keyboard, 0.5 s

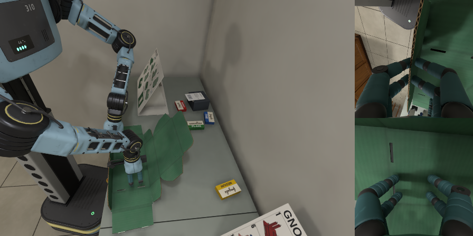R -126 700 410, 0 100 0, -31 0 95, 50, tips 19 -34 131, 19 32 131, -19 31 131, -19 -31 131. L -256 666 543, -16 93 -32, 92 26 30, 0, tips 18 8 126, 19 -6 126, -19 -11 128, -19 1 124. Base. Camera 1524, 5 66 75, 100 -8 0

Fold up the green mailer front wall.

R> d33 r52 s41 k3 q21 l3 x28 thumb 0 4 2 index 0 3 3 middle 0 1 2 ring 0 -3 3 L> r1 index 0 1 0 middle 0 1 -1 ring 0 -1 0
